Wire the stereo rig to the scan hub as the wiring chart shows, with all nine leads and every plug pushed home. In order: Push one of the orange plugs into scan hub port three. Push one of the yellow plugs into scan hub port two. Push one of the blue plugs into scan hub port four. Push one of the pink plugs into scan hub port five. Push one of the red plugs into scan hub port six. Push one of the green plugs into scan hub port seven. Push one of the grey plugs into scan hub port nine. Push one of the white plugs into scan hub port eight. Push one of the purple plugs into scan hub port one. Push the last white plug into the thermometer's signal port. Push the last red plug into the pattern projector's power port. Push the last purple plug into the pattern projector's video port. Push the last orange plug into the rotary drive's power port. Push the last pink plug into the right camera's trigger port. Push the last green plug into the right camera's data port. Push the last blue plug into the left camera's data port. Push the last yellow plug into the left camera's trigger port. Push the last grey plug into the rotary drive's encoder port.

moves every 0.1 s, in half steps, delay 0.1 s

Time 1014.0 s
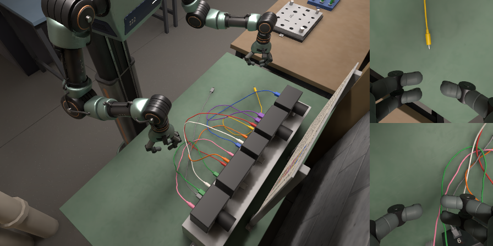C555 R478693359500600500593500538021t500481630i512519630m488518631e406655386 L588701483505600503400505499022t500520630i512481631m488481630e513650515

L502518564500470500500
L500512543500488500500
L499504520
hold
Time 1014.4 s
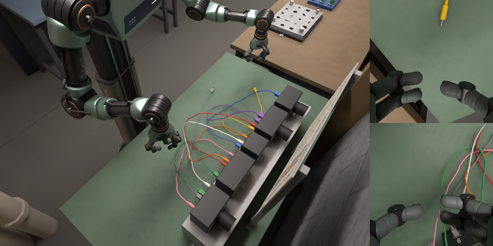C555 R478693359500600500593500538021t500481630i512519630m488518631e406655386 L589706497504600504404505474021t500520630i512481631m488481630e513648526

hold
hold
hold
L498498501
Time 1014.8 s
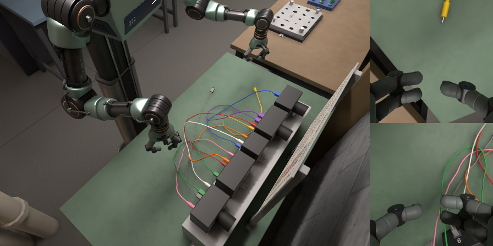C555 R478693359500600500593500538021t500481630i512519630m488518631e406655386 L589706497505600504404505474021t500520630i512481631m488481630e513648527

B500500495
B500499481
B500499463
B499498450
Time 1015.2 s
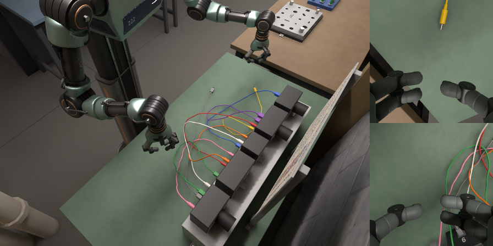C555 R474693358500600499594501534021t500481630i512519630m488518631e404655387 L590706492505600504403505478021t500520630i512481631m488481630e515648525

B499498447
B500499454
B500499466
B500499485
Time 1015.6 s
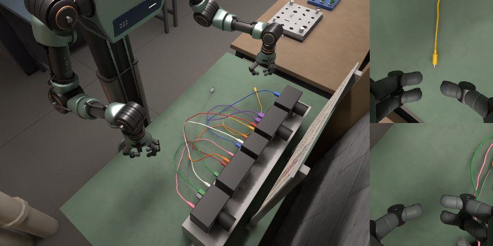C555 R457693352500600500598500520021t500481630i512519630m488518631e393655392 L592705468505600503400506493021t500520630i512481631m488481630e523648512

hold
hold
hold
hold
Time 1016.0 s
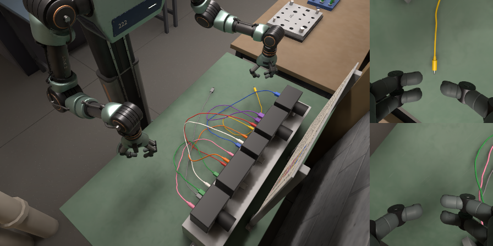C555 R456693352500600500598500518021t500481630i512519630m488518631e391655393 L593706466505600503400505494021t500520630i512481631m488481630e524648509

hold
L497514502
L498534504
L497562502
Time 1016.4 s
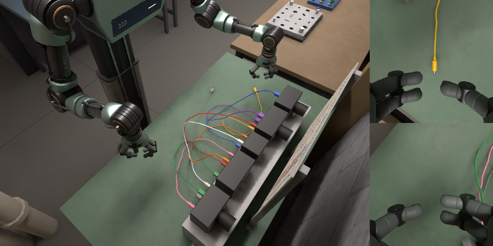C555 R456693352500600500598500518021t500481630i512519630m488518631e391655393 L593708466505600503400505494021t500520630i512481631m488481630e524648509

L498580501
L497570502
L497544499
L497518499
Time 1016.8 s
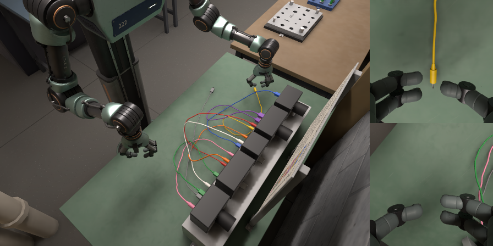C555 R456693352500600500598500518021t500481630i512519630m488518631e391655393 L592723466505600503400505494021t500520630i512481631m488481630e522649505

hold
L498498501
hold
L498500501500498500500
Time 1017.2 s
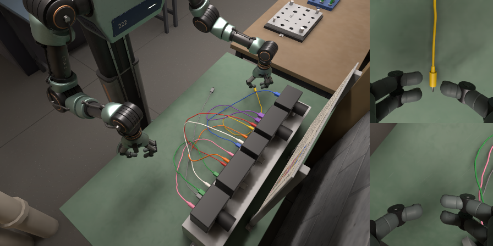C555 R456693352500600500598500518021t500481630i512519630m488518631e391655393 L592725466505600503400505494021t500520630i512481631m488481630e522650504

L498508504
L498518504500496500500
L497534507500496500500
L497546507500496500500
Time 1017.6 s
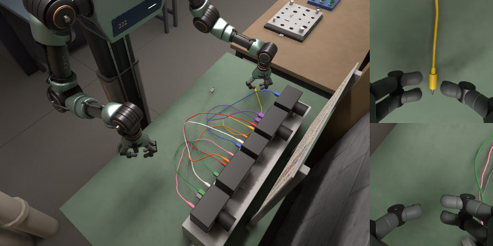C555 R456693352500600500598500518021t500481630i512519630m488518631e391655393 L592728467505600503400505492021t500520630i512481631m488481630e522650503

L496540505
L498526504
L498512501
hold
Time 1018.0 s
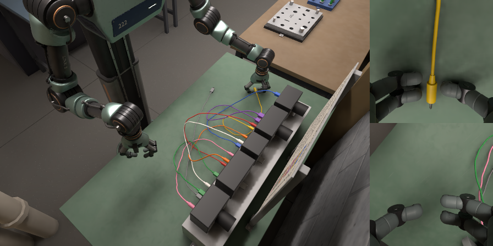C555 R456693352500600500598500518021t500481630i512519630m488518631e391655393 L592736468505600503401505490021t500519629i512481631m488481630e523650500

hold
hold
Lt500496501i500504500m500504500
Lt500495501i500505500m500505500
Li500505500m500505500
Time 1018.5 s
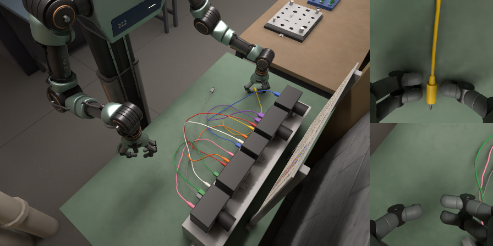C555 R456693352500600500598500518021t500481630i512519630m488518631e391655393 L592736468505600503401505490017t500517629i512483631m488483630e523650500

Lt500497501i500505500m500505500
Li500505500m500505500
Lt500503501i500505500m500501500
Li500502500m500499500
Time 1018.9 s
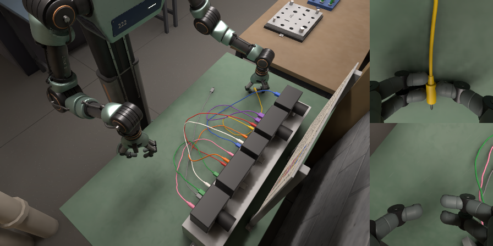C555 R456693352500600500598500518021t500481630i512519630m488518631e391655393 L592736467505600503401505490008t500514629i512489631m488488631e523650499

Lt500496498i500503498m500504498
Lt500490494i500507495m500509495
Lt500486492i500510494m500512493
Lt500487493i500511494m500512494
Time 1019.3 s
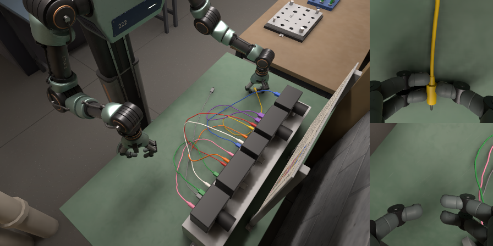C555 R456693352500600500598500518021t500481630i512519630m488518631e391655393 L592736467505600503401505490006t500513627i512491630m488489630e523650499

Lm500512494
hold
Lt500488493i500511494m500513494
hold
L497498502
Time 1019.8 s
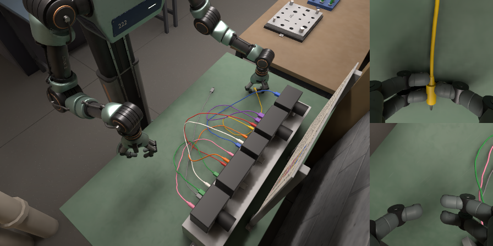C555 R456693352500600500598500518021t500481630i512519630m488518631e391655393 L592736468505600503401505490005t500512628i512491630m488489630e523650500

L498486501498502501500
L498468501498510501500
L501444502500526500500
L498428501500544500500
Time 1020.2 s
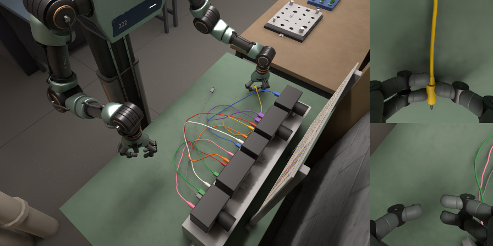C555 R456693352500600500598500518021t500481630i512519630m488518631e391655393 L592732468504600503400504496005t500512628i512491630m488489631e522650501

L498422501500556500500
L499424498501564502500
L497430495501564502500
L495432489500566500500
